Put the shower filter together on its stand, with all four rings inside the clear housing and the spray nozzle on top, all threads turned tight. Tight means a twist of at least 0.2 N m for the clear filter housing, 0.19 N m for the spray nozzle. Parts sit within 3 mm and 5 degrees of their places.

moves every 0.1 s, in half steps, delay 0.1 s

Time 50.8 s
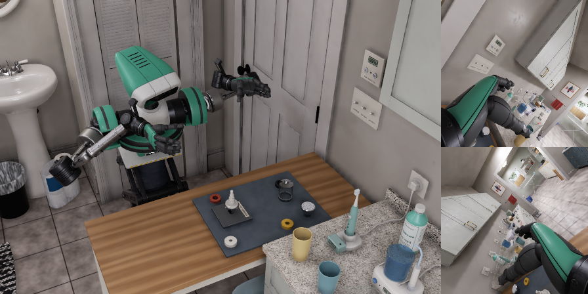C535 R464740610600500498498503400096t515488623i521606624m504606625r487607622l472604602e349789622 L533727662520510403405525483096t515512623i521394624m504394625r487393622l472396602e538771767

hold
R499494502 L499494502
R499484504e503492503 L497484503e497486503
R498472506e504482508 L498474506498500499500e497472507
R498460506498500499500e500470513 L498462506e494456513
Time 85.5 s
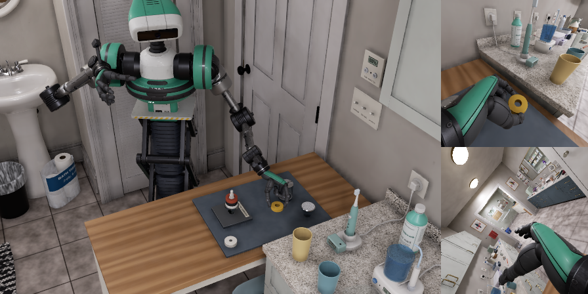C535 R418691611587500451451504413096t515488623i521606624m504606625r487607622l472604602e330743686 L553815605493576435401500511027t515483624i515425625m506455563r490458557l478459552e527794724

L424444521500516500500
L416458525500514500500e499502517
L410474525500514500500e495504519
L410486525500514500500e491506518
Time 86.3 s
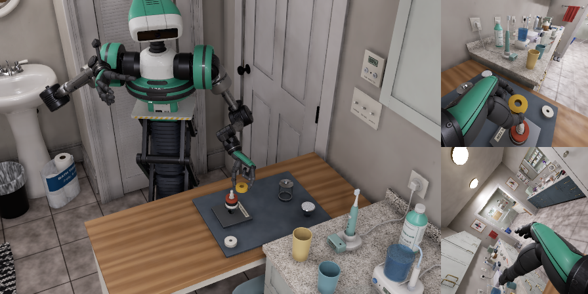C535 R418691611587500451451504413096t515488623i521606624m504606625r487607622l472604602e330743686 L520803615481576438404500529027t515483624i515425625m506455563r490458557l478458552e524796731

L467508509
L482508506
L493504502
hold
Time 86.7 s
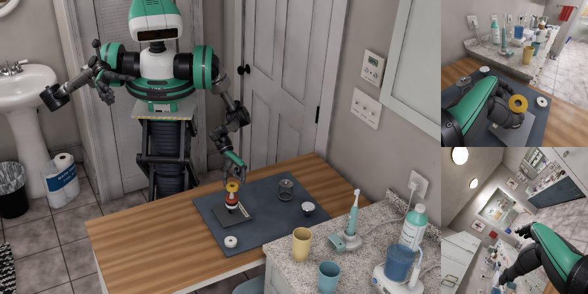C535 R418691611587500451451504413096t515488623i521606624m504606625r487607622l472604602e330743686 L512804617479575438405500532027t515483624i515425625m506455563r490458557l478458552e521797732

L500500500
hold
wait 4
L499504502
L499510502
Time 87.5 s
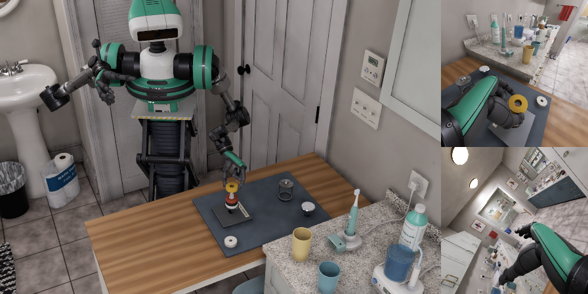C535 R418691611587500451451504413096t515488623i521606624m504606625r487607622l472604602e330743686 L512805617479575438405500532027t515483624i515425625m506455563r490458557l478458552e521797733

L499518502e505498507
L502524501
L502528501
L500528500
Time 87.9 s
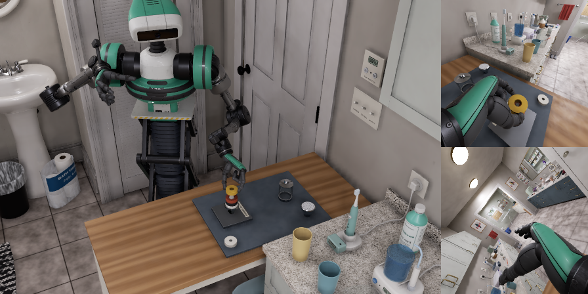C535 R418691611587500451451504413096t515488623i521606624m504606625r487607622l472604602e330743686 L512810617479575438405500532027t515483624i515425625m506455563r490458557l478458552e522797734

L500524500
L499520502
L499514502
L500510500
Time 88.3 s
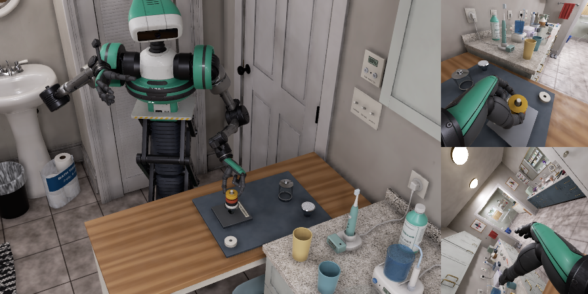C535 R418691611587500451451504413096t515488623i521606624m504606625r487607622l472604602e330743686 L512814617479575438405500532027t515483624i515425625m506455563r490458557l478458552e521798736

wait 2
L500500500
hold
Lt500491499i501509499r500499499
Lt500497500i500503500
Lt500501500i500499500r500501500
Lt500501500i500499500r500501500
Lt500502500i500498500
Lt500502500i500498500
L500496500500502500500t500506500i500494500m500501502r500500502l500501501
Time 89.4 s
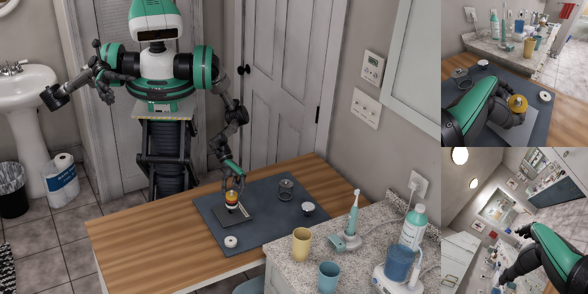C535 R418691611587500451451504413096t515488623i521606624m504606625r487607622l472604602e330743686 L512815617479575438405500532031t515485624i515423625m506455563r490458556l478458551e520798736

L500480500500506500500t500508500i500491500m500501506r500501504l500501504
L501464496500510500500m500502507l500501503
L504466470500522500500m500501507r500501506l501502503e536480475
L506476441500536500500m500500506l501502503
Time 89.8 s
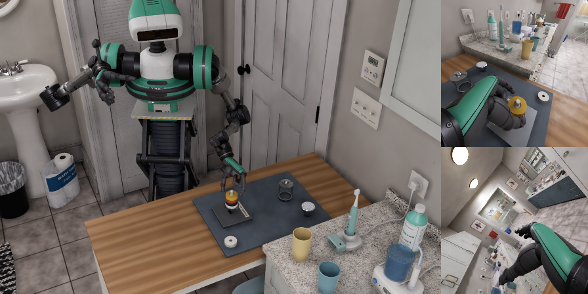C535 R418691611587500451451504413096t515488623i521606624m504606625r487607622l472604602e330743686 L512810616475575439407500538042t515492624i515414625m506457569r490459560l478460555e525796734

L509488425500542500500r500500504l501501503
L511496419500542500500r500500502
L510506418500544500500r500500502l500500502
L509514422500544500500
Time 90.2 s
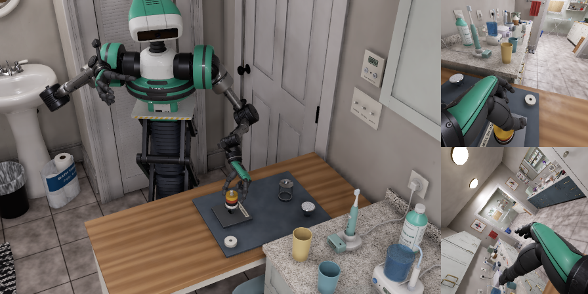C535 R418691611587500451451504413096t515488623i521606624m504606625r487607622l472604602e330743686 L513808602460576448420500560043t515493624i515414625m506457574r490460565l479461558e532790724

L508526427500542500500
L508540432499542502500
L509550441499542502500
L510554449499540502500
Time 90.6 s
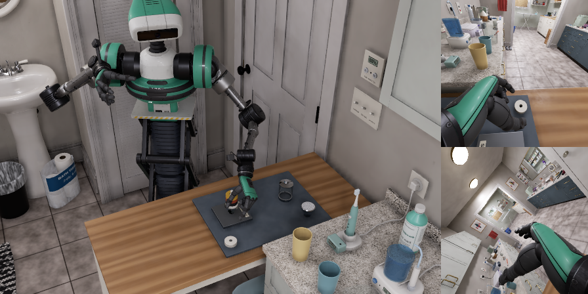C535 R418691611587500451451504413096t515488623i521606624m504606625r487607622l472604602e330743686 L514815585444576466447499585043t515493624i515414625m506457574r490460566l478461559e536781706

L507552459500534500500
L504548470498528499500
L501538480497516500500
L500526487
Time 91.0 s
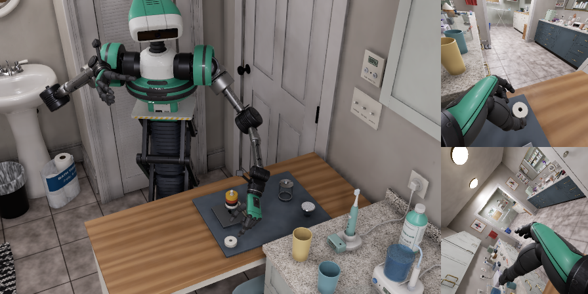C535 R418691610587500451451504413096t515488623i521606624m504606625r487607622l472604602e330743686 L515826577438576479468500595043t515493624i515414625m506457574r490460566l478461559e529779694

L499514494500500500500
hold
hold
hold
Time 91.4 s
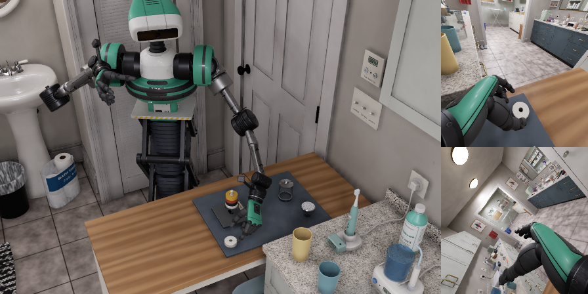C535 R418691611587500451451504413096t515488623i521606624m504606625r487607622l472604602e330743686 L515829576437575480469500595043t515493624i515414625m506457574r490460566l478461559e527779692

hold
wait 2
L493516499
L484532497
L483538496
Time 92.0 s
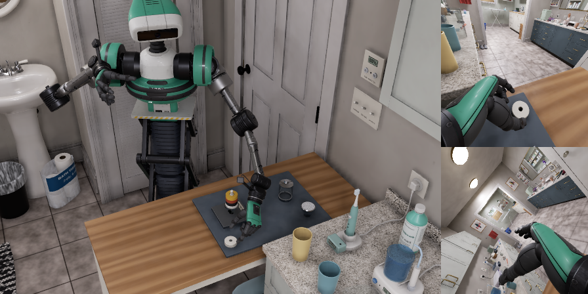C535 R418691611587500451451503413096t515488623i521606624m504606625r487607622l472604602e330743686 L514831576438575480469500595043t515493624i515414625m506457574r490460566l478461559e526779692

L488536498
L493532499
L497524500
hold
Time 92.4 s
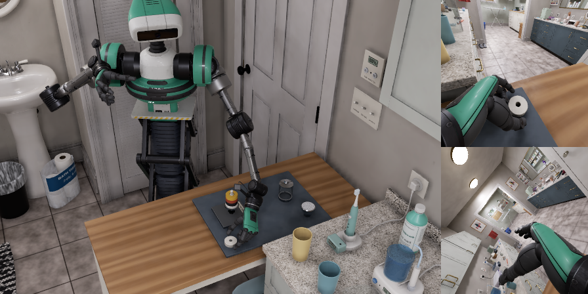C535 R418691610587500451451504413096t515488623i521606624m504606625r487607622l472604602e330743686 L512839576437575480469500595043t515493624i515414625m506457574r490460566l478461559e521781689

hold
L500500500
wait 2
Lt500498500i500503500
Lt500492500i500508500
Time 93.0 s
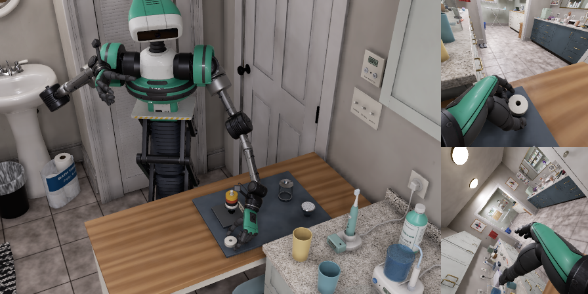C535 R418691611587500451451504413096t515488623i521606624m504606625r487607622l472604602e330743686 L512840576438575480469500595043t515493624i515414625m506457574r490460566l478461559e521781689

Lt500489500i500512500
Lt500489500i500510500
Lt500498500i500503500
Lt501495499i501507499m500500498r500500498l501499499
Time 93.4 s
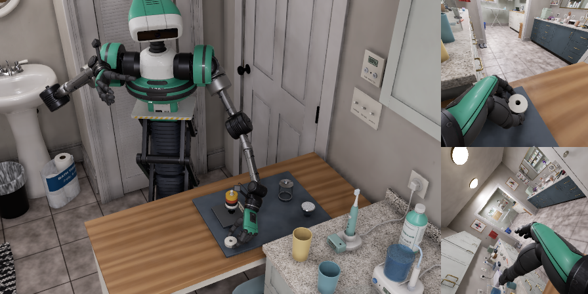C535 R418691611587500451451504413096t515488623i521606624m504606625r487607622l472604602e330743686 L512840576438576480469500595029t515484624i515424625m506457573r490460566l479461559e521781689

Lt501490498i501511498m500500497r500500497l501499497
Lm500500497
Lt500488498i501512498m500500497r500500497l501500497
Lm500500497r500500497
Lm500500497l500500498
Lt501489499m500500497r500500497l500500498
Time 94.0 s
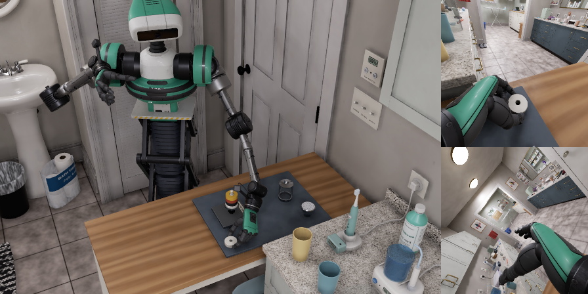C535 R418691611587500451451504413096t515488623i521606624m504606625r487607622l472604602e330743686 L512840576438576480469500595027t515483624i515425625m506456569r490460562l479461555e521781689

hold
Lm500500497r500499497l500499498
hold
L502498501
L503498500m500499498r500499499l500499499
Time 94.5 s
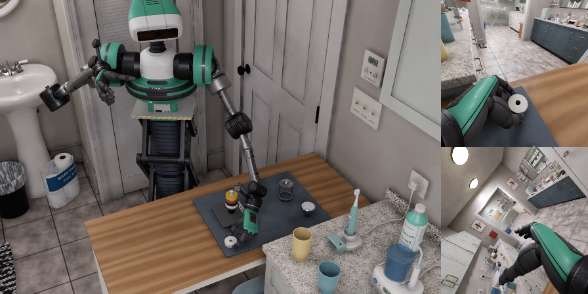C535 R418691611587500451451504413096t515488623i521606624m504606625r487607622l472604602e330743686 L512840576438576480469500595027t515483624i515425625m506456565r490459558l479460552e521781689

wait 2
Lm500499499r499499499l500499499
hold
L500488503500498500500
L499470507500494500500
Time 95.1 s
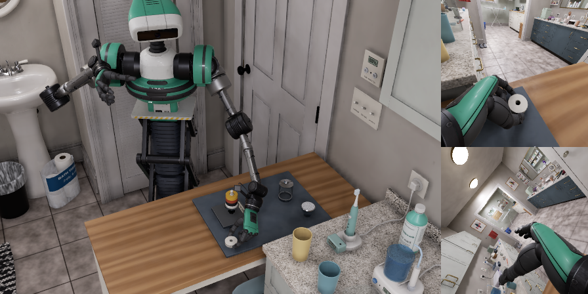C535 R418691611587500451451504413096t515488623i521606624m504606625r487607622l472604602e330743686 L512839576438575480469500595028t515483624i515425625m506455562r490458556l478458551e522781689

L502452514501486498500
L500440526501474498500
L498434534500468500500
L494432536499466502500
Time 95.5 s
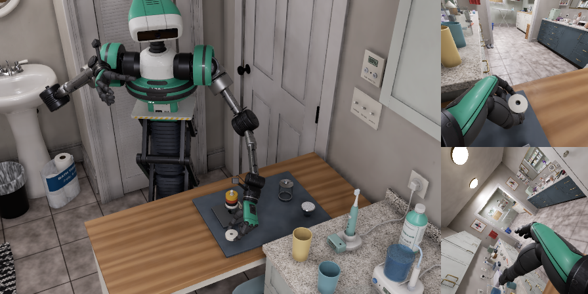C535 R419691610587500451451504413096t515488623i521606624m504606625r487607622l472604602e330743686 L512829580442576471456500590028t515483624i515425625m506455562r490458556l478458551e532782702

L495432535499464502500
L498432534500464500500
L499436540500464500500
L499440546499464502500
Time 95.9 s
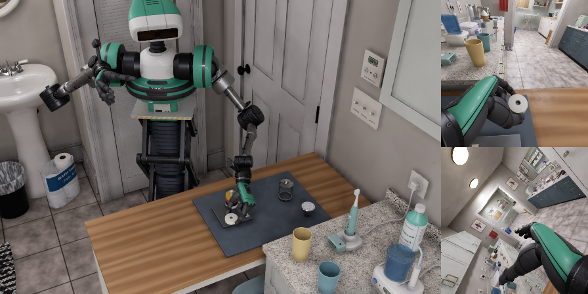C535 R418691611587500451451504413096t515488623i521606624m504606625r487607622l472604602e330743686 L512816586450576459437501578028t515483624i515425625m506455562r490458556l478458551e535784710

L499450556499464502500
L498458563500464500500e493518538
L499472568502464501500e490518538
L499486571502464501500e483522540
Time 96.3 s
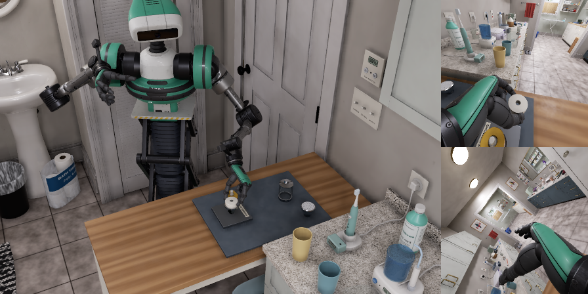C535 R418691611587500451451504413096t515488623i521606624m504606625r487607622l472604602e330743686 L512804599464575445417501555028t515483624i515425625m506455562r490458556l478458551e533789721

L499498568502466501500e477522541
L498504563502470501500e478520537
L498508550502478501500e485512532
L498512534e494506526
